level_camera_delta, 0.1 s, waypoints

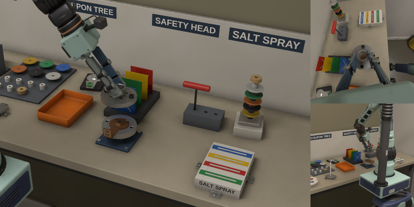R -83 604 1085, 57 82 -6, -11 1 -99, 35. Base. Camera 775, 2 52 86, 100 -3 0

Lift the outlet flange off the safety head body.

R499498500500500500465 B500500500
